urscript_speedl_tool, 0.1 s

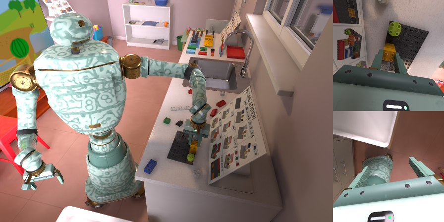R -556 861 472, 0 100 0, -96 0 -27, 110. L 144 695 596, 0 100 0, -95 0 31, 31. Base. Camera 1196, 1 64 77, 100 -1 0

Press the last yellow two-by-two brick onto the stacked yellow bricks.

speedl(in_tool([0.000, 0.000, 0.000, 0.00, 0.00, 0.00]), a=5) # right
rq_move(0) # right
speedl(in_tool([0.000, 0.000, 0.035, 0.00, 0.00, 0.00]), a=5) # left
rq_move(255) # left
set_base([0.000, 0.000, 0.00])
